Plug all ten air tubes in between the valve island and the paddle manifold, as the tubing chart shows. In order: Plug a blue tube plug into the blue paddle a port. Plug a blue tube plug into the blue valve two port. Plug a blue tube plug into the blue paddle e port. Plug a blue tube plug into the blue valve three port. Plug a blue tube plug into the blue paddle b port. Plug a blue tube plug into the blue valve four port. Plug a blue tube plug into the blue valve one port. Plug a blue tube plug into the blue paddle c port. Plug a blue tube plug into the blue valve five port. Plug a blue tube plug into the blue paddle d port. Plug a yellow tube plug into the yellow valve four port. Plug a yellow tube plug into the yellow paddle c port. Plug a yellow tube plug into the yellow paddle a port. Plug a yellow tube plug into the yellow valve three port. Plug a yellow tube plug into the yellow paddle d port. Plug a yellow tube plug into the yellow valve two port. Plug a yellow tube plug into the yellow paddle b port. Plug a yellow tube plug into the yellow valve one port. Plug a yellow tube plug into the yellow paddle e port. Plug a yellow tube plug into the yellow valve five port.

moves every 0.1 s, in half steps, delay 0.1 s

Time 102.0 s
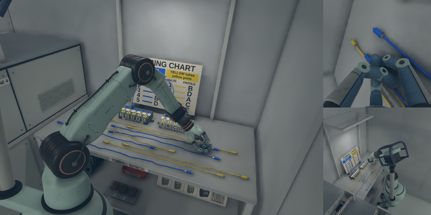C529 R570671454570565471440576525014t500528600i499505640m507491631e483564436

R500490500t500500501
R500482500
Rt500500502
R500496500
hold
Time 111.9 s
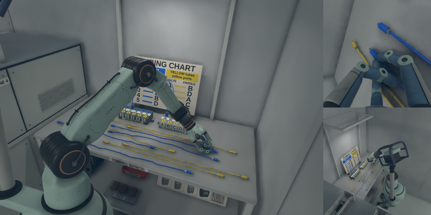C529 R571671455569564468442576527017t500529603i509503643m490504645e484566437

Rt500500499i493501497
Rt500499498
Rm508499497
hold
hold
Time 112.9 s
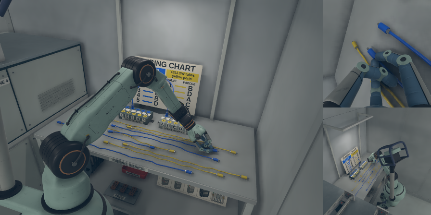C529 R571671455569564468442577527015t500528602i508499642m490500644e484566437

Rt500499498
hold
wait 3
R499478502
R496454507504502501500
R484438524520514510500
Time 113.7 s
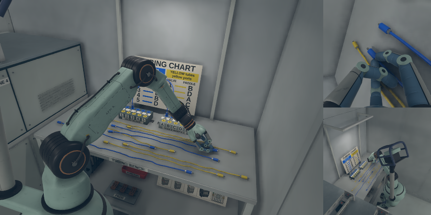C529 R571670455569564468441577527015t500528600i508500642m490500644e484565436

R473434546540524521500
R466444556560522529500
R463458558576516532500
R465464558579518529500
R470466558571522528500
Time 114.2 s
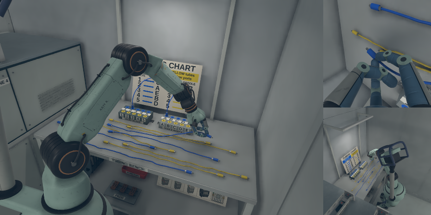C529 R563656467551586491436544563014t500527600i508500642m490501644e477551428

R473468554557526541500
R473470552544526553500
R473474554541518569500
R475480553543506578500
R481486555551494579500
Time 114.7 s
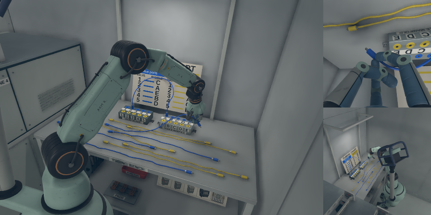C529 R554647483514595528450482585014t500528600i508500642m490501644e480550422

R486496559557486572500
R495514563560486556500
R503530564557490539500
R507532552537496522500
R507526538
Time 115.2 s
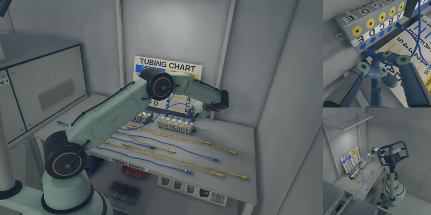C529 R549647501461563567471423557014t500527600i508500642m491501644e502575423

R502514521506500502500
R500506506
hold
hold
hold
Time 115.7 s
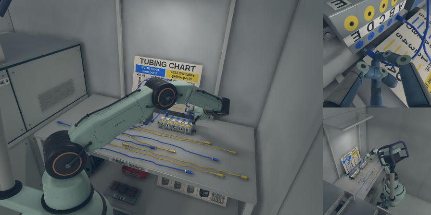C529 R550650507458557571474418551014t500528600i508500642m491501644e505582425

hold
R501506498
R500512494
R499514496
R501512498
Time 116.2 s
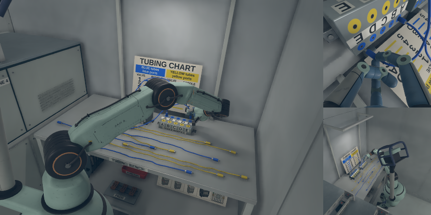C529 R550652506458557571474418551014t500527600i508500642m491501644e505582424

R500512500
R500510500
R501506498
R504504495499500502500
R505502491
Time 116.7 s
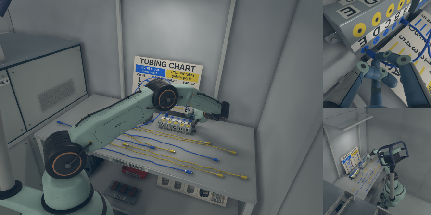C529 R550654506458557571474418551014t500528600i508501642m491502644e506584425

R505500491
R503500497498500499500
hold
hold
hold
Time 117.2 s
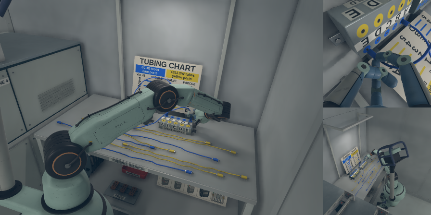C529 R551654504458557570474418552014t500527600i508501642m491502644e506584424

hold
hold
R500502500
R500504500
R501510498
R503514499
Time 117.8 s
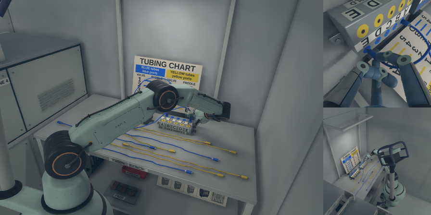C529 R551655504458557570474418552014t500528600i508502642m491502644e506584424

R503518499
R501522498
R500522500t500500499
R499520502i486493491m513494492
hold
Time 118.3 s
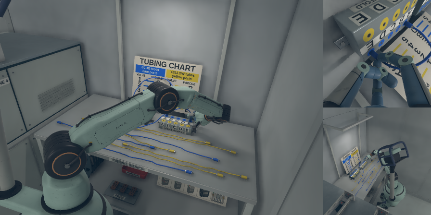C529 R551657504458557571474418551016t500527600i508506643m491506645e507586424

R499510502t500500501m513493492
R499500504m513492492
R498488506t500501502
R499488504
hold
